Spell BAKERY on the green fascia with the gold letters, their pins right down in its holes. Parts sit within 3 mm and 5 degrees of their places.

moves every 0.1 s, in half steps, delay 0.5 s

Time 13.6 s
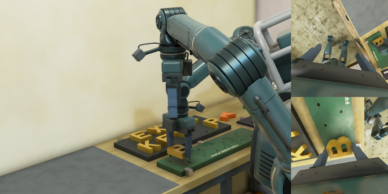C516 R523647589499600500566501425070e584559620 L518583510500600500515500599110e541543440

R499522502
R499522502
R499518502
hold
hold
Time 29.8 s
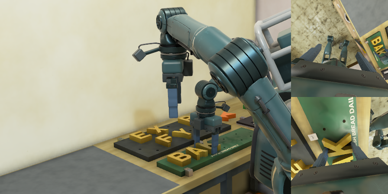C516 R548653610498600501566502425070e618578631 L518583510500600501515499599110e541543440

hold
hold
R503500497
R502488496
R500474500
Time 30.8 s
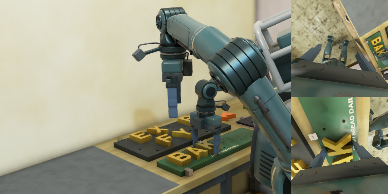C516 R548652610498600501566502425087e618577631 L518583510500600500515500599110e541543440

R506502507498462499500
R506502505499462497500
R506500505501462498500
R505500504500462500500
R504502502500464500500
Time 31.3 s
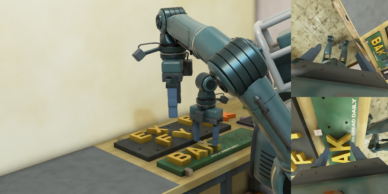C516 R548646611498600501577502437062e621576630 L518583510500600500515500599110e541543440

R502508501500478500500
R502514501
R500516500
R500516500
R500522500
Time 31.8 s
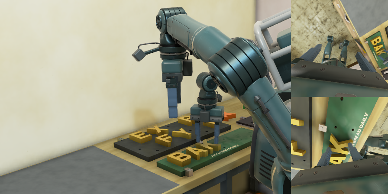C516 R550646612499600500594501465054e622578630 L518583510500600500515499599110e541543440

R501528498
R499526497
hold
hold
R500510500500500500500
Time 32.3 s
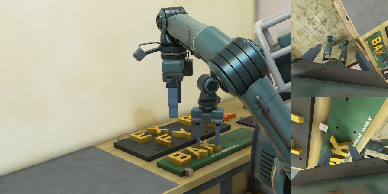C516 R550648612499600501597501474053e622578630 L518582510500600501515499599110e541543440

R497494501500502500533
R492476503499510502500
R481462509499518502500
R457464522500520500500
R432470533500520500500
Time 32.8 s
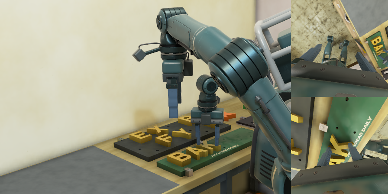C516 R550649612500600501597500474054e622579631 L518583510500600501515499599110e541543440

R427482535500518500500
R437492533500516500500e441500509
R438496531502514501500e445454491
R427496535502516501500e432438480
R412498544502520501500
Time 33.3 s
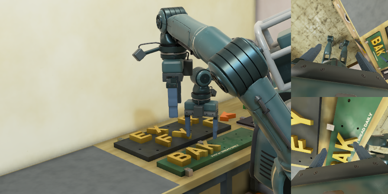C516 R543641616500600500593500462087e618581632 L518582510500600501515499599110e541543440

R404498547501522503500
R402498546501522503500
R405498545501522503500
R404500547501522503500
R410502543501520503500
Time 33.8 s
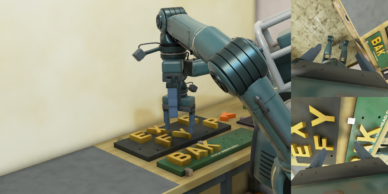C516 R524640626501600500585499447087e601577633 L518583510500600500515500599110e541543440

R418506540501520503500
R438510531
R460514519501504503500
R478512510
R492508503502500501500
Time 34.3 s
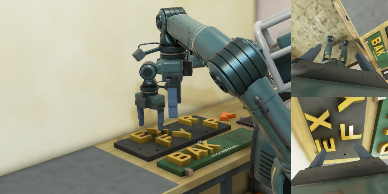C516 R499640638501600500572499430087e574571625 L518583510500600500515500599110e541543440

hold
hold
hold
hold
hold
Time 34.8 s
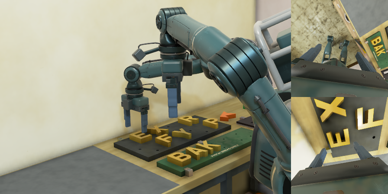C516 R487643644500600500566500425087e558578619 L518583510500600500515500599110e541543440

R502502501
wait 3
R505516502
R511532505500502500500
R511540505
R504536502500502500492
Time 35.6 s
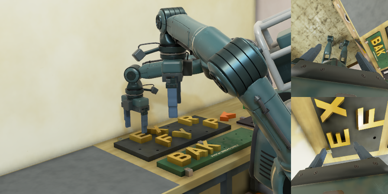C516 R487644644500600500566500425087e558578619 L518583510500600500515499599110e541543440

R500528500
R500518500
R500508500
R500504500
hold
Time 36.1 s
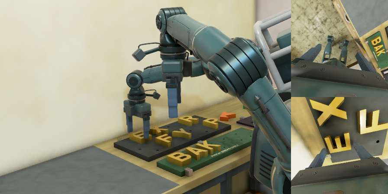C516 R489650644500600500565500424085e559579621 L518583510500600500515500599110e541543440

R500500500500500500476
hold
hold
hold
R500496500
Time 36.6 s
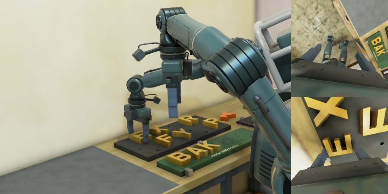C516 R489654644500600500565500424079e558581621 L518583510500600500515499599110e541543440

R502482501
R507464499
R527448493
R553440484
R577450476498500499500
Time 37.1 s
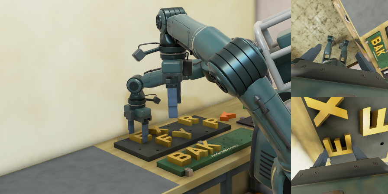C516 R489654644500600500565500424070e558581621 L518583510500600500515499599110e541543440

R592470471
R599488470
R600496468499500497500
R600500468
R599500470
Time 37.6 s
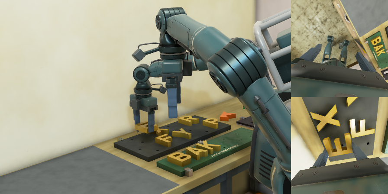C516 R497642642499600501565501424070e567574623 L518583510500600500515499599110e541543440

R589500472
R574500477499498497500e570528505
R572502477e567480484
R586502475499502497500e580450464
R598502472498502499500e589450453
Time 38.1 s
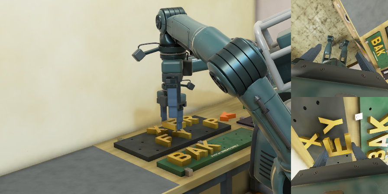C516 R523638634499600501565501424070e596575632 L518583510500600501515499599110e541543440

R593506474
R579510476
R557514480
R536516488
R517514497
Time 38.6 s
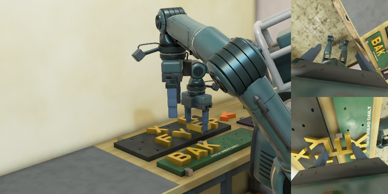C516 R545639627500600501566501425070e618576631 L518583510500600501515499599110e541543440

R504508500
hold
hold
R500502500
R501514498502502501500
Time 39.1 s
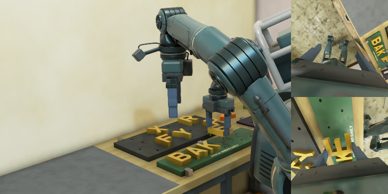C516 R561642622500600500566500425070e635570620 L518583510500600500515499599110e541543440

R501528498504502502500
R501530498504500502500
R501528498
R500522500
R500518500
R500518500
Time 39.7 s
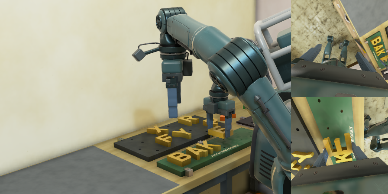C516 R561644622500600501566501425070e635570620 L518583510500600500515499599110e541543440

R500522500
R500524500
R500524500
hold
hold
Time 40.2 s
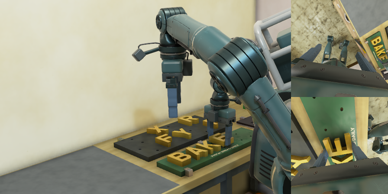C516 R562651622499600502566503425070e634570621 L518583510500600501515499599110e541543440

hold
R502510501
R500504500500500500516
hold
hold
